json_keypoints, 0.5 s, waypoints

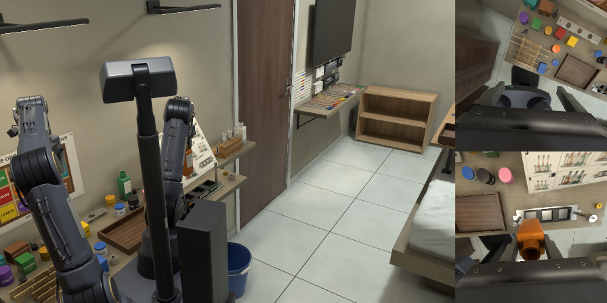R 191 -669 268, 0 1 -100, -31 -95 -1, 49. L 372 -64 430, 0 0 -100, 0 -100 0, 110. Base. Camera -490 768 982, 29 -86 -41, -95 -31 -2
{"right": {"points": [190.9, -669.7, 388.3, 201.6, -635.7, 268.6, 180.2, -701.4, 267.9]}, "left": {"points": [372.5, -64.2, 550.1, 372.3, -129.0, 429.9, 372.3, 1.0, 430.2]}, "base": [0.0, 0.0, 0.000]}

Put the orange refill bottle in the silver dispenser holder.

{"right": {"points": [191.6, -668.4, 291.9, 201.0, -639.7, 172.0, 182.6, -696.1, 171.8]}, "left": {"points": [372.6, -63.8, 550.0, 372.5, -128.7, 430.0, 372.5, 1.3, 430.1]}}
